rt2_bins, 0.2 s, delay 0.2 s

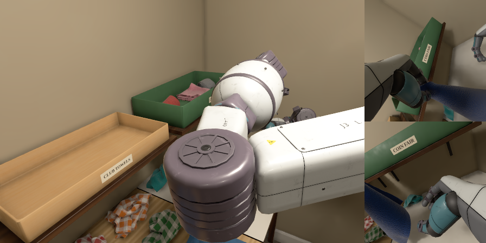R 538 -131 990, 25 81 -52, 96 -26 5, 40, tips 21 28 153, 30 88 155, 6 88 154. L 587 63 1193, 46 17 -87, -68 69 -23, 0, tips 22 -48 152, 30 -69 154, 6 -68 153. Base. Camera 200 774 1518, 57 -71 -41, -79 -61 -5

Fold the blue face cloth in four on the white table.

0 128 128 128 128 128 128 169 128 128 128 128 128 128 128 128 128 128 128 128 128 128 128 255 128 128 128 128 128 128 128 128 128 128 128 128
